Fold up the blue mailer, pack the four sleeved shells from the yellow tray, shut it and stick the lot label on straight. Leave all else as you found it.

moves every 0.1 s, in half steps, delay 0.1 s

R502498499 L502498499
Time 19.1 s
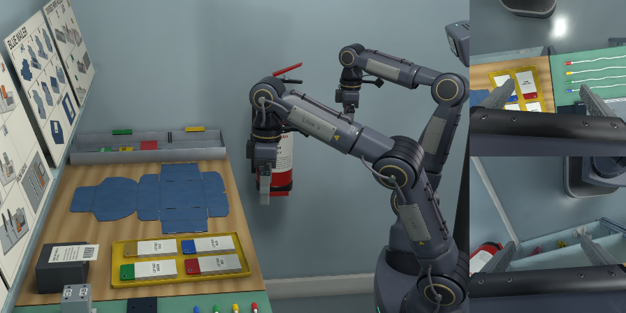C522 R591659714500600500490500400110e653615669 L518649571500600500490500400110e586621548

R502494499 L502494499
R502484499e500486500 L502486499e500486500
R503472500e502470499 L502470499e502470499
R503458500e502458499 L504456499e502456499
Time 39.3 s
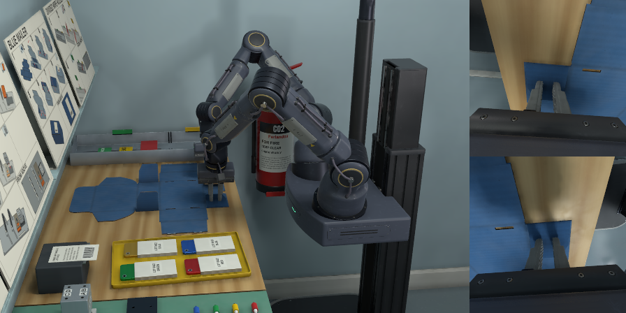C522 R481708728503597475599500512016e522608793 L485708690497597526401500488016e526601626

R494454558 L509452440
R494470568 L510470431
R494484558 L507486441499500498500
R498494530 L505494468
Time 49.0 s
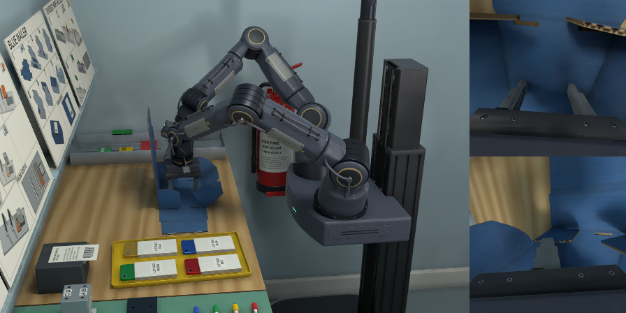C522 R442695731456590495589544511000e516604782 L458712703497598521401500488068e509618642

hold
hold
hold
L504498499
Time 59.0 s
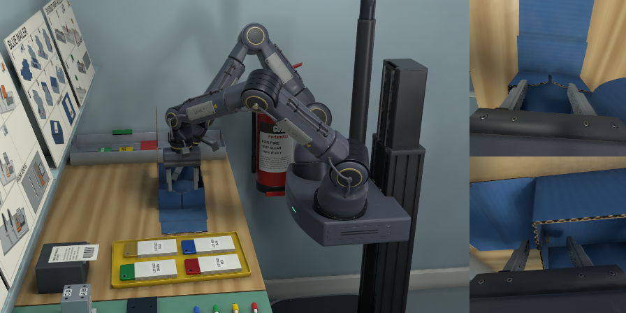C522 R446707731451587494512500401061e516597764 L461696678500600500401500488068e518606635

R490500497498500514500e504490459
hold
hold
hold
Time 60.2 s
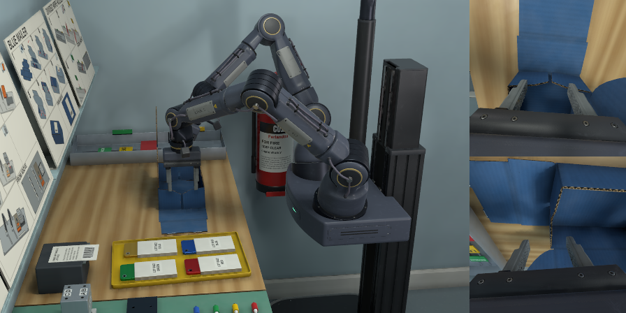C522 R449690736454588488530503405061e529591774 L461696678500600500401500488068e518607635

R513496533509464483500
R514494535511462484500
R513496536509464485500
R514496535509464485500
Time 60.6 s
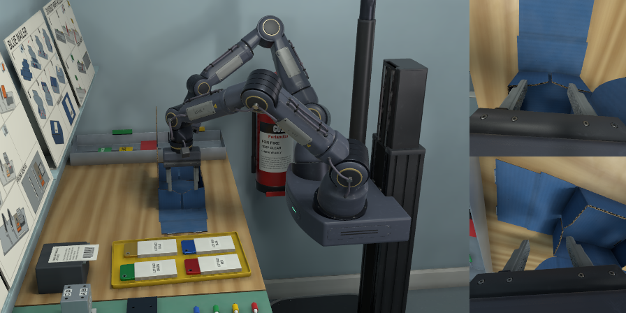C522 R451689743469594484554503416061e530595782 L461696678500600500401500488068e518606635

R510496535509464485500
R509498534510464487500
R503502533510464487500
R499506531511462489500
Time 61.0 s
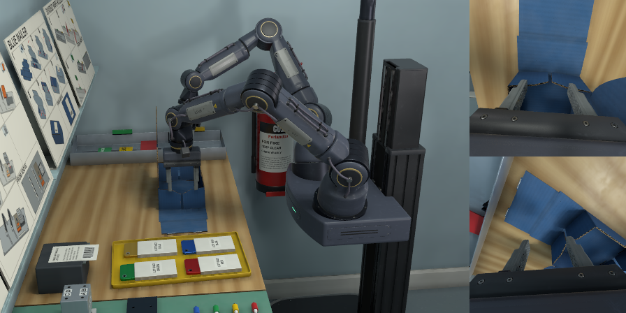C522 R453689750482597484573502432061e529598786 L461696678500600500401500488068e518606635

R493510531511462491500
R489512529512462496500
R486514528510462497500
R485514527510462497500e474528512
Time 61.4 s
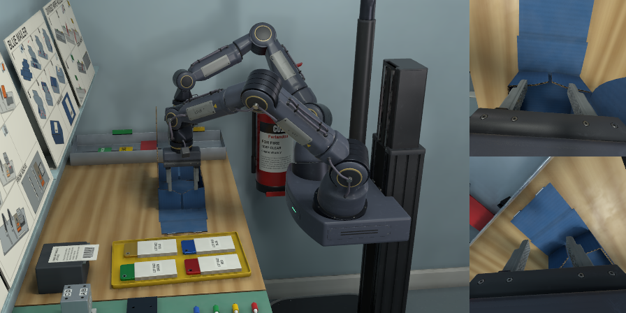C522 R451691756492599488589502455061e524602788 L461696678500600500401500488068e518606635

R485516527510462497500
R484514528512462499500
R484514528513462497500
R484514528513462497500
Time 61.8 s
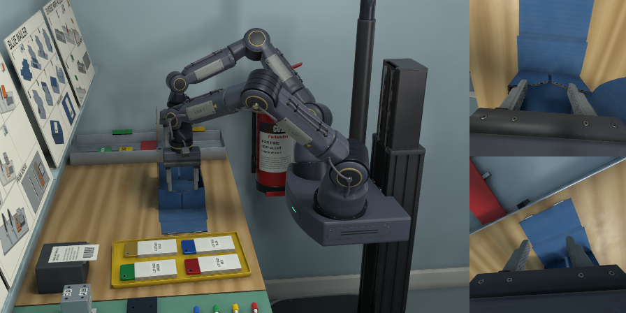C522 R447694763497600495599502484061e518608790 L461696678500600500401500488068e518606635

R484516528510462497500
R484518528510464497500
R485532527509468498500
R488546524507476499500
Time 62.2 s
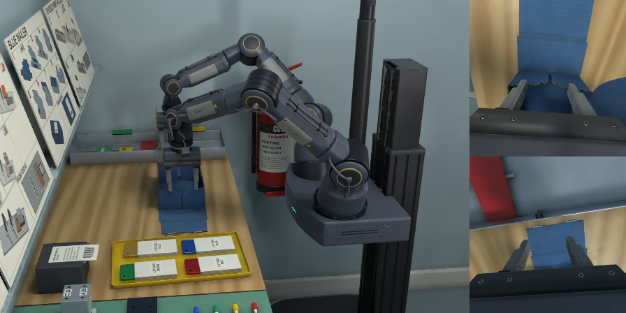C522 R444698768499600501600500508061e515612790 L461696678500600500401500488068e518606635

R494556522504486499500
R497556515
R499544511
R499530508498500501500
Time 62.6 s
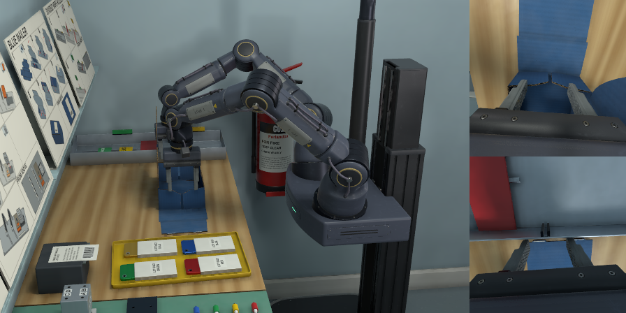C522 R443709772500600503599499516061e511618792 L461696678500600500401500488068e518606635

R501522504497500500500
R501516502
R502508499
hold
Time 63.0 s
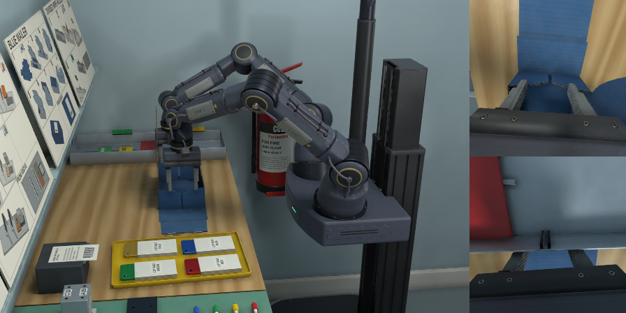C522 R443714773500600502599499516061e510620793 L461696678500600500401500488068e518606635

hold
R501500494498494501500
R500500490497490502500
R501496492496492511500
R503492490493498518500
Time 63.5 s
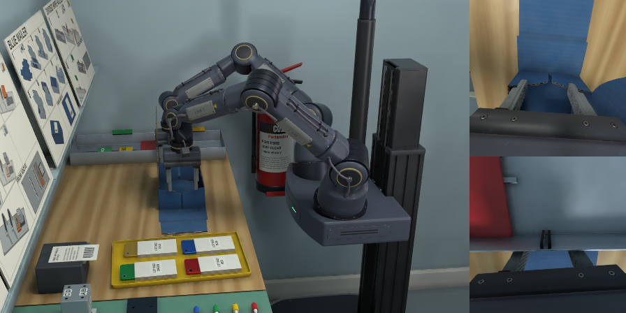C522 R442714773499600501598500519061e510621793 L461696678500600500401500488068e518606635

R504492489495506514500
R505494486495514506500e511494507
R505490486490514500500
R504484489483510498500
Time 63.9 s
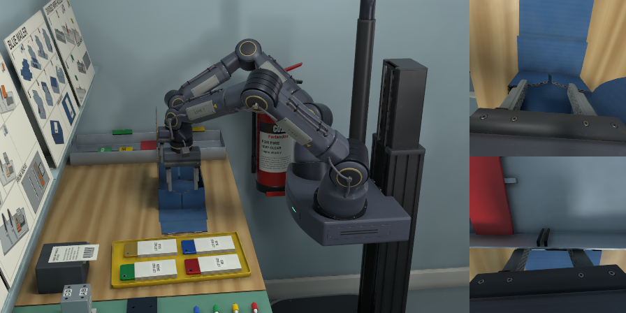C522 R443713772490600499599510514061e514617795 L461696678500600500401500488068e518606635

R504478489479508496500
R504476489479508496500
R503472485479508496500
R504470482479510496500
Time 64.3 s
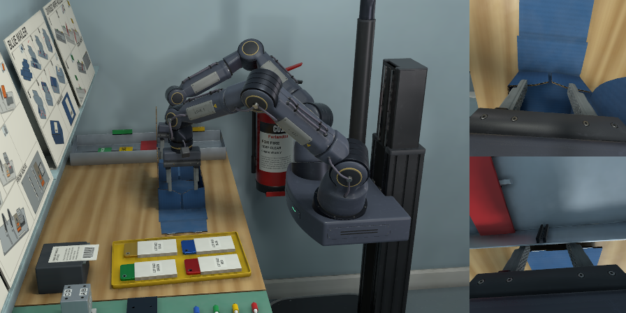C522 R443708772492599487599509506061e517618799 L461696678500600500401500488068e518606635

R504468479479510496500
R506470478479510496500
R507474469475514494500
R509480463471522489500
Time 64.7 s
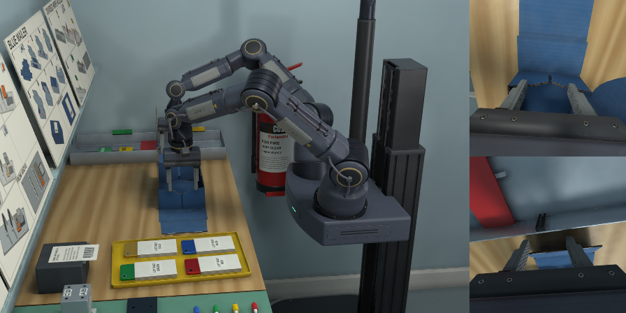C522 R443703769493597475600507499061e518618800 L461696678500600500401500488068e518606635

R511502459475530487500
R513524462483534485500
R514542472493536485500
R512542480499536486500
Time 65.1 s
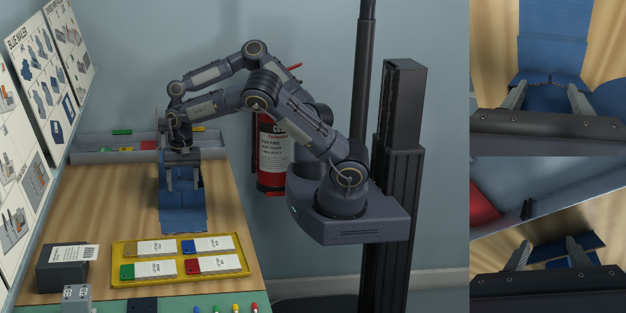C522 R445703762495592461598497480061e519620802 L461696679500600500401500488068e518606635

R514526479505536486500
R515502473512536486500
R514476466517534489500
R513450467519534492500
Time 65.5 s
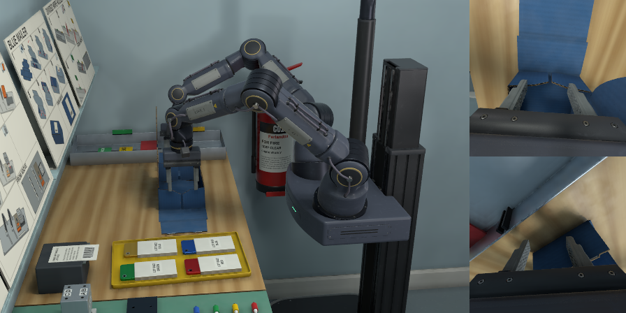C522 R448706760497593465589486457061e518617799 L461696679500600500401500488068e518606635

R517450459519534492500
R518454451519536492500
R519464442517536492500
R519474440515536493500
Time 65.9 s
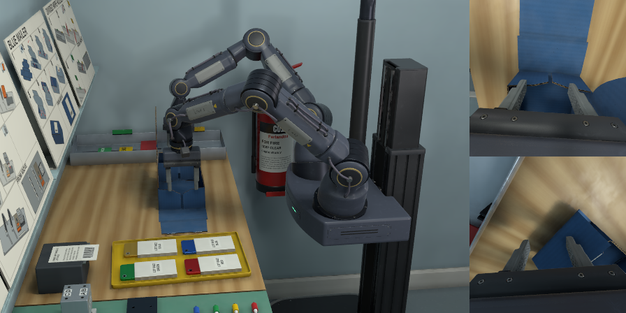C522 R451696751496598480573489433061e520604786 L461696679500600500401500488068e518606635

R520484441514536492500e492480458
R520492444514536492500e489488460
R519496450512536493500
R517498454511536494500
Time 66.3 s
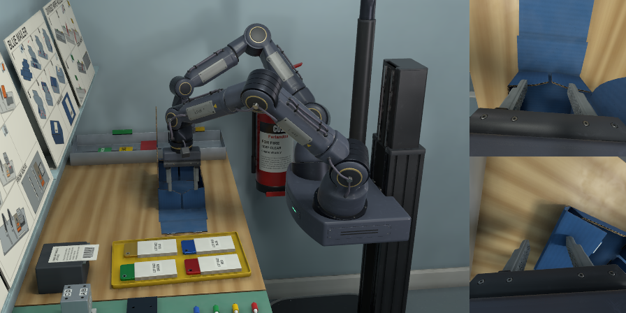C522 R454693741497599489556493417061e519601780 L461696679500600500401500488068e518606635

R515502458509538495500
R512512463508538497500
R503516475506534498500
R497520487503530498500
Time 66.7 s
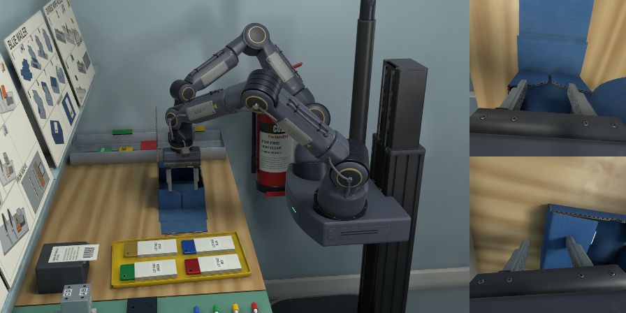C522 R457694732499600497532497405061e516600772 L461696679500600500401500488068e518607635

R494520495503528498500
R493522498504526502500
R488530501502514516500
R482540503499500531500
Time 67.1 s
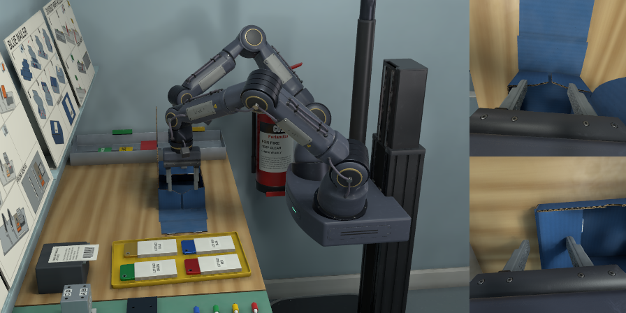C522 R457698730500600499513499401061e513601768 L461696679500600500401500488069e518607635

R478538504495496539500
R474532502495498542500
R471520502495500542500
R472514499496500541500
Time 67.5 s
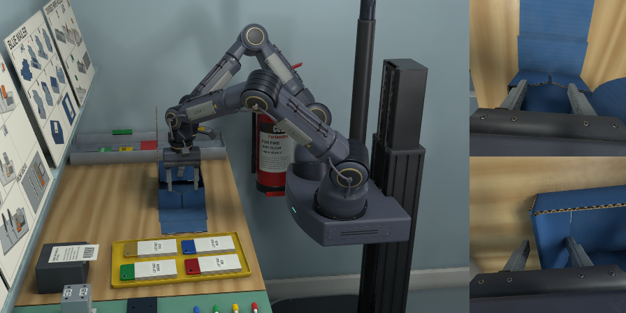C522 R452705731476597497512500401061e516599768 L461696679500600500401500488069e518607635

R476506498496500534500
R479502499498500527500
R480502500497500525500e502486435
R486500498498500517500e504488436
